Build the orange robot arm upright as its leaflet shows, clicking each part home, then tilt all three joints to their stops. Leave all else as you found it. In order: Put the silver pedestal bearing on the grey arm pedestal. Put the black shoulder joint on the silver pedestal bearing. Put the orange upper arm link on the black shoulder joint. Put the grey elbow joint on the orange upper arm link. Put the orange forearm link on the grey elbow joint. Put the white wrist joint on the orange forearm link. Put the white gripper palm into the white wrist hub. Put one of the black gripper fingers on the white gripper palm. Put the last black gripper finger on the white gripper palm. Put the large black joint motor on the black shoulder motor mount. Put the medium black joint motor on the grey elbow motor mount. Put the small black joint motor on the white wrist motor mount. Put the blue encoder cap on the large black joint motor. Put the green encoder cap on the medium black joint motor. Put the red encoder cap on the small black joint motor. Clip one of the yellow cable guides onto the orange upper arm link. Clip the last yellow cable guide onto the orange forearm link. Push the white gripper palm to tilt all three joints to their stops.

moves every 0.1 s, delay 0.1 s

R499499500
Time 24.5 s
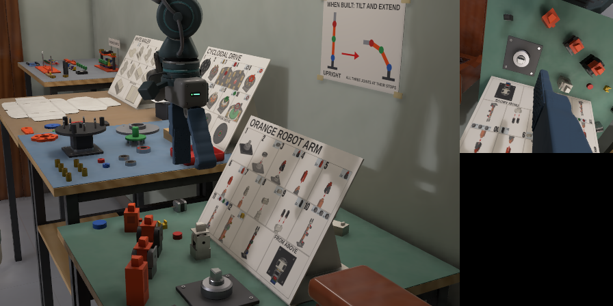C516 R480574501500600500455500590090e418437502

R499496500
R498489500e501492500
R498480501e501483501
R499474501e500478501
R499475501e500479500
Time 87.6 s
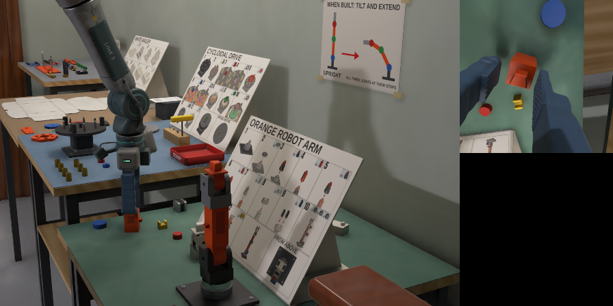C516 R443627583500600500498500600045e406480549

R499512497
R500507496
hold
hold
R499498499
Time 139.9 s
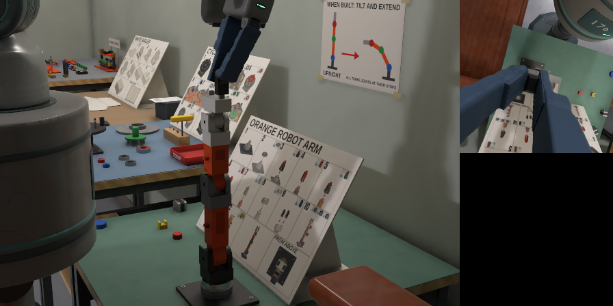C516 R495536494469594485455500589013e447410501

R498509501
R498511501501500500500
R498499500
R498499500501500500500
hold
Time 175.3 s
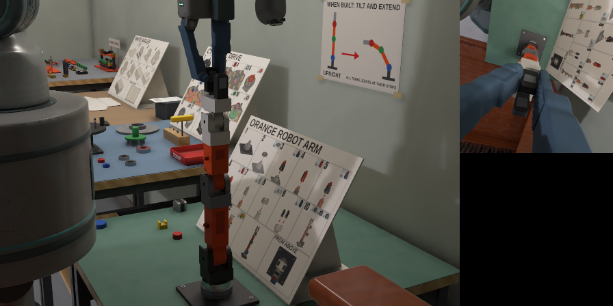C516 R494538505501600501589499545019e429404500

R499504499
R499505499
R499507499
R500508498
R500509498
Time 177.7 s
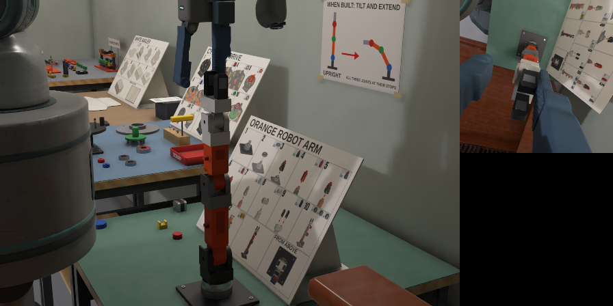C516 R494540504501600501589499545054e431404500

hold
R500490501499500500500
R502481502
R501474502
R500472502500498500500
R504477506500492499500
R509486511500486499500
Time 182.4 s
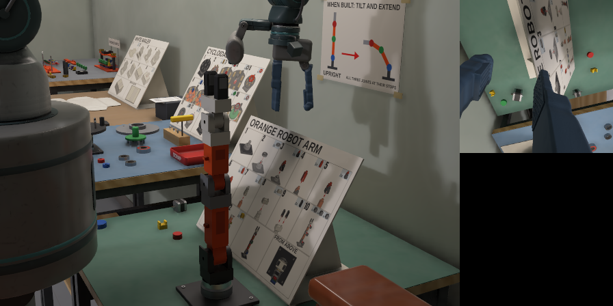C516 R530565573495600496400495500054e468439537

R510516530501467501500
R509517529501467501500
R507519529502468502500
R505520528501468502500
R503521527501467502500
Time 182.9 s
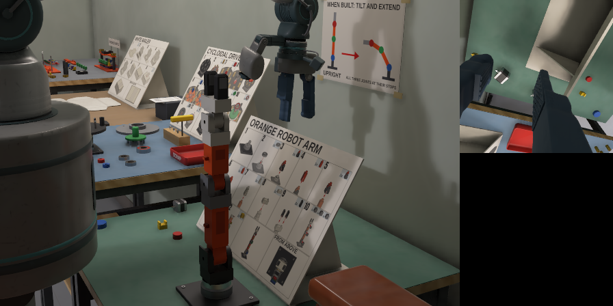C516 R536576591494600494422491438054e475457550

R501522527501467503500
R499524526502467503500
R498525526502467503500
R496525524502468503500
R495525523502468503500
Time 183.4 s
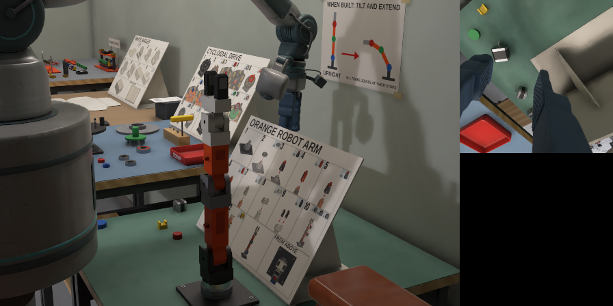C516 R536587604492599491467489406054e477471558

R493525522502469503500
R493524520502471503500
R493521516501475503500
R495519511501481502500
R496524506
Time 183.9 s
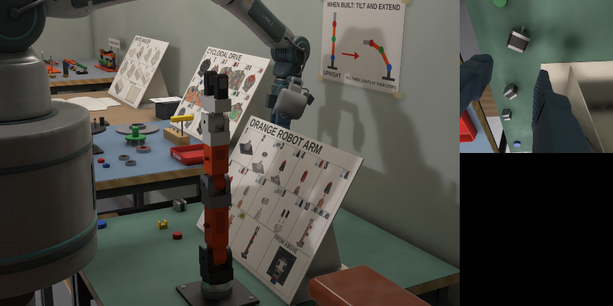C516 R533601615490599488519490402054e477489566

R497531502502500500500
R498534500501506499500
R498533499501508499500
R498526499501506499500
R499518498501504499500
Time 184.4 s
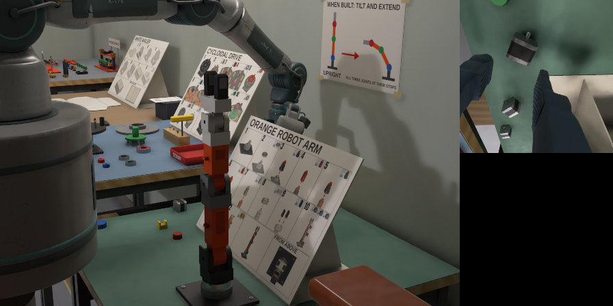C516 R532618616490599489516491402054e478503568

R499508498
R499502498
hold
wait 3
R499498498
R499497498
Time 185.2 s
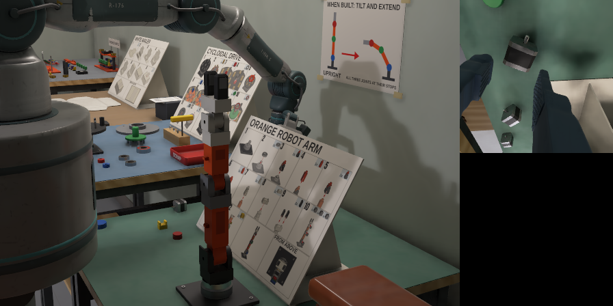C516 R532621616490599490514492401054e478507568

hold
R499498498
hold
hold
R501507499501501501500
R502517500501502501500
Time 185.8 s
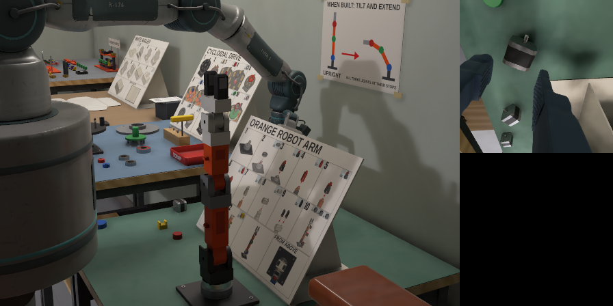C516 R532621616490599490514492401054e478507568

R501523499502503501500
R499522500503504501500
R498518500504505501500
R497515500504506501500
R498511500504506501500
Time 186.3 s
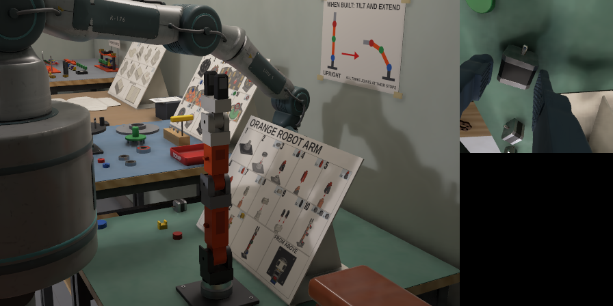C516 R532632617487599495508496400054e479519566

R499508500503505501500
R499504500502503501500
hold
hold
hold
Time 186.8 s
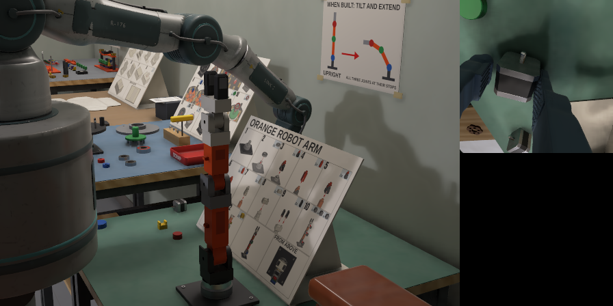C516 R532637618485599500501500400054e479524565

R499497498500500500460
R499498498500500500460
R499498498500500500460
R499498498500500500460
R498498498501500500490
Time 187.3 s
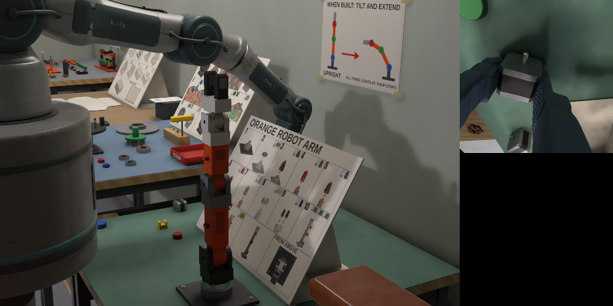C516 R532636618485599499501500400041e479524565

R498498498501500500490
R499498498500500500490
hold
hold
hold
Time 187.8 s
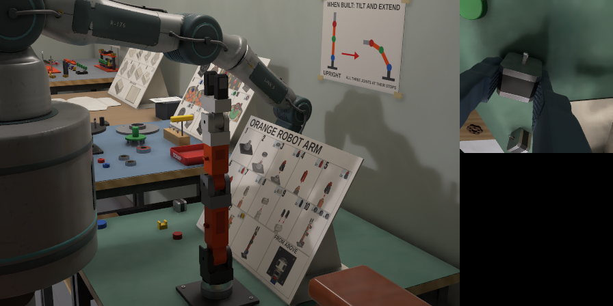C516 R532636618485599500501500400041e479523565

hold
R499487499501495500500
R500476499501491500500
R501464499500491499500
R499460497500493500500
R500457498500495500500
R500458498500497500500
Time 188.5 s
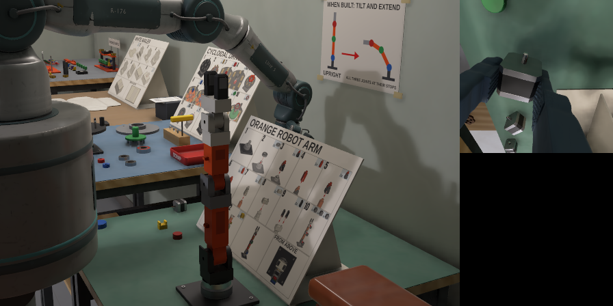C516 R533624618486599498513500401041e480510566

R500459499500495500500
R500459499500492500500
R500458498500492501500
R500456498500494501500
R500449498500497500500
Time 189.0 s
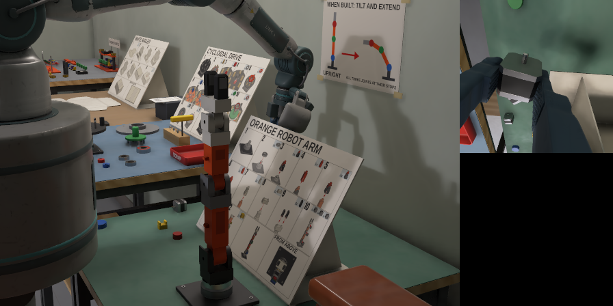C516 R533603617486599497524500403041e479492565

R500441499
R500435499
R499435498
R498436496
R495440493499500500500
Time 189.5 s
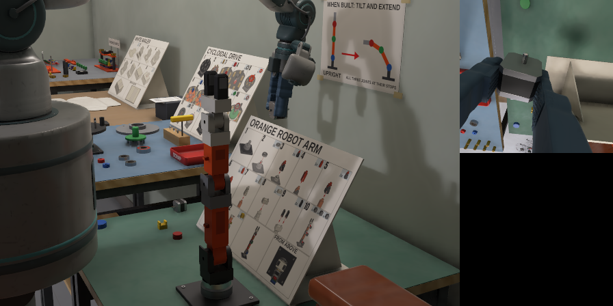C516 R533574617487599497527500404041e475472562

R487452484497499500500
R479467475495499499500
R473484468493500498500
R470497464492500498500
R468508460491499498500
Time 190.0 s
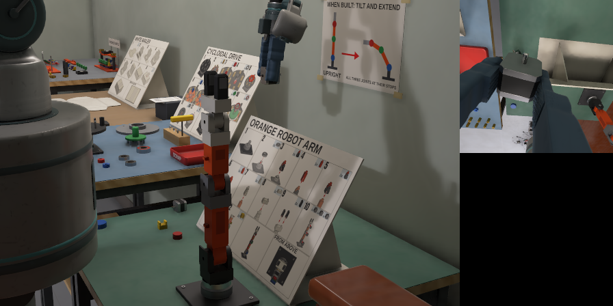C516 R525553608489599490527493404041e466452556

R467511458491499497500
R466512457491499497500
R466512457491499497500
R466513457490499497500
R466513457490499497500
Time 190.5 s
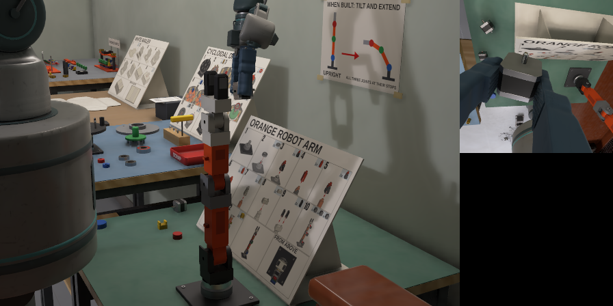C516 R508559587495597474528477407041e457439551

R466513457490499497500
R467514457490499496500
R468514456490499496500
R469514456489499496500
R469514456489499496500
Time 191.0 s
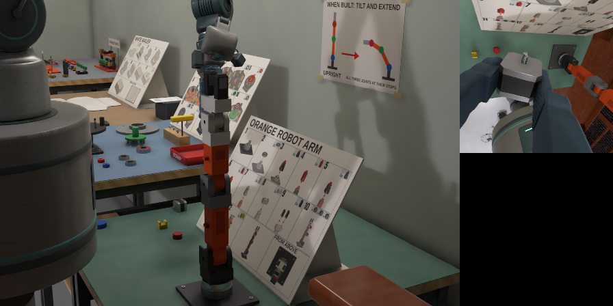C516 R490567565502590457527459413041e450433550

R470515455489499496500
R472516454488499496500
R474517454487499496500
R475518453487499496500
R477519453486499495500
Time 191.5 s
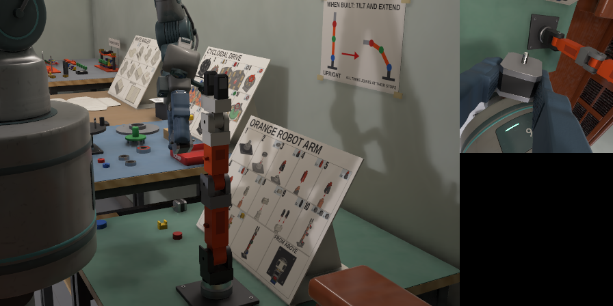C516 R475576541509579439525439425041e448436556

R481520452485499494500
R485522452484498494500
R490524452483498493500
R495526453482498493500
R502527454481497492500
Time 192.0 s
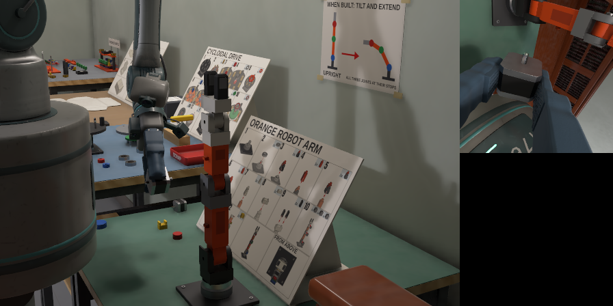C516 R466589517519557420519418446041e455457570

R509528456480497492500
R516529459479497492500
R521529463480497492500
R522526468482496492500
R520522474485497493500
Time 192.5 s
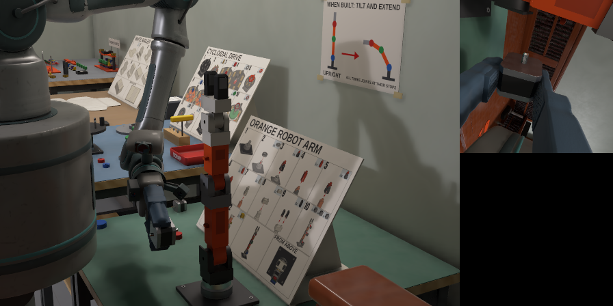C516 R472604495528521406508402480041e470500575

R515516482489498495500
R511510488492498497500
R506504494
hold
hold
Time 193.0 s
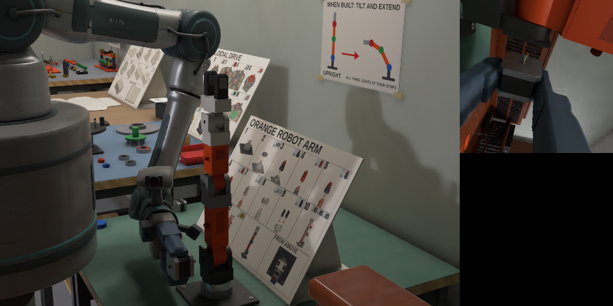C516 R479612486532501405500400499041e478522566

hold
hold
hold
R500500499
R500500500
hold
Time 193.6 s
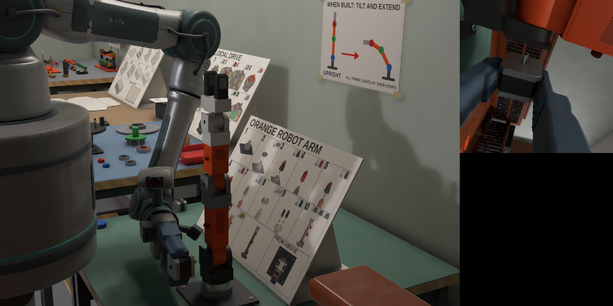C516 R480612486532501405500400499041e478521566

hold
hold
R504499504500500499500
R507499508
R506498506500500499500
hold
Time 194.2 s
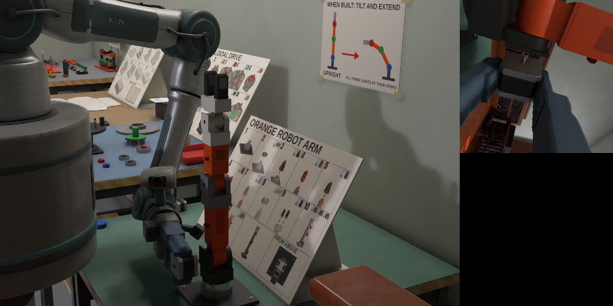C516 R481612488532501405499400499041e478521566

hold
hold
R499499500
R500499501
R501499501
R502499501
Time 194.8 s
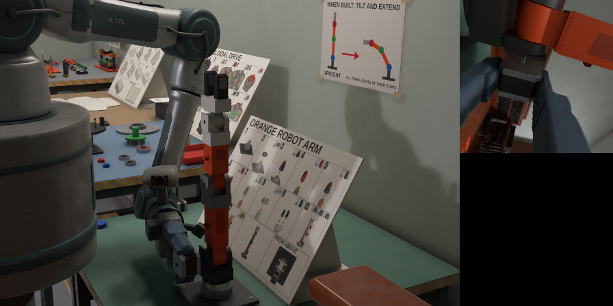C516 R482612489533501405499400499041e478521566

R503499501
R504499502
R505498502
R504498502
R504499502
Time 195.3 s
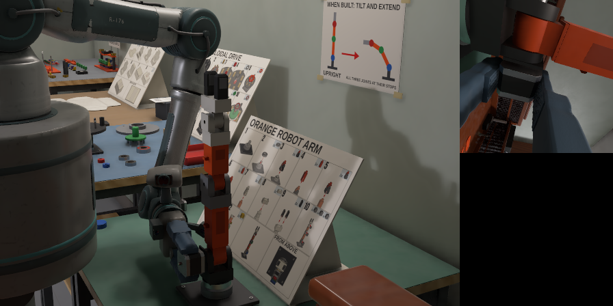C516 R484612490532501405499400499041e478520566

R504499502
R505499502
R506499503
R507499504
R509499505
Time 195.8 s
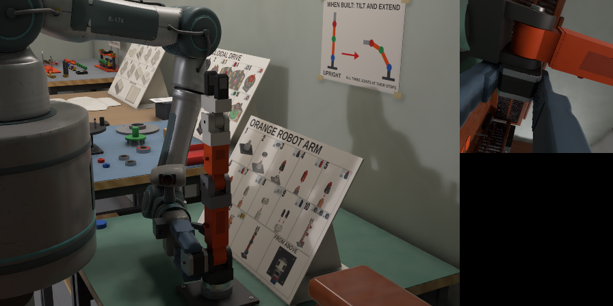C516 R485612490532500405499400499041e479520565

R500499500
hold
hold
hold
hold
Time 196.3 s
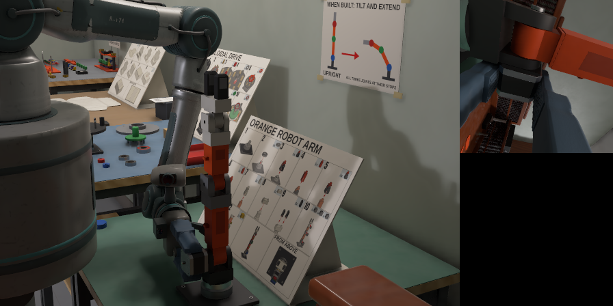C516 R485612490532500405500400499041e479520566

hold
R499499500
R498499499
hold
hold
R498499499500499499512
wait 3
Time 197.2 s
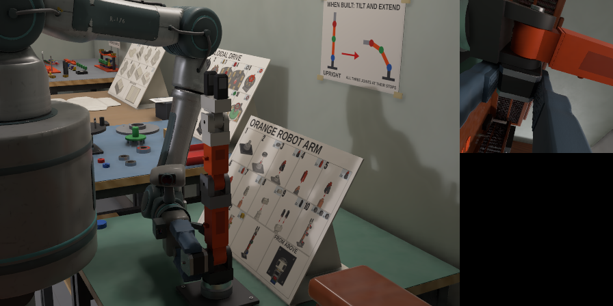C516 R485612490532500405499400499046e479520566

hold
R499499499500500500500
hold
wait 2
R497498509
R495496520501501500500
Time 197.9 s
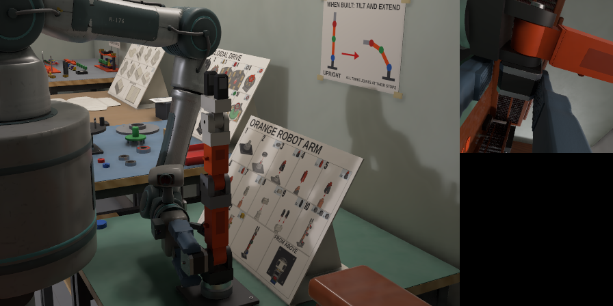C516 R485612491533500405499400499054e478520566

R491494532502501498500
R488493538504501494500
R488489541510501486500
R490484541516502478500
R492480540519503473500
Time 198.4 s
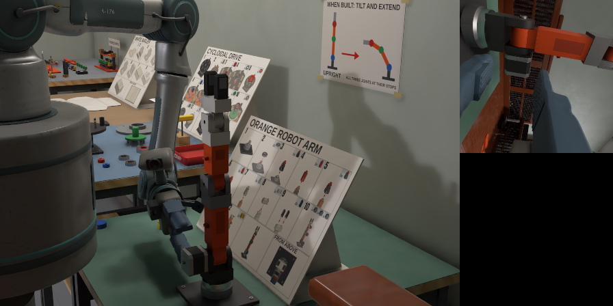C516 R480608510532506405485402489054e466513578

R493480539520504472500
R493480539520505472500
R494481538520507472500
R494482537519508473500
R494482537519509473500
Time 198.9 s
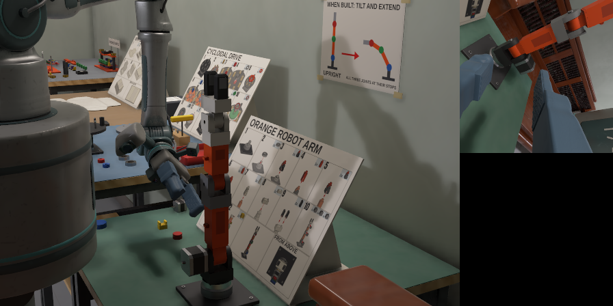C516 R477598531532523408438432462054e453491586

R494483536519510473500
R495484535519511474500
R496485534519512475500
R496486534519512475500
R497487533519513475500
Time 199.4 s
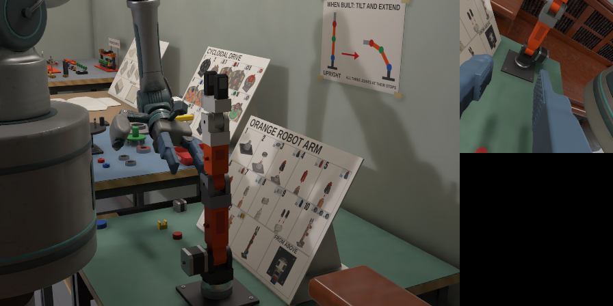C516 R474590551530540413409485462054e444474585

R497488532519515476500
R499490531518516477500
R499491530518517477500
R500493529518518477500
R501493528518518478500
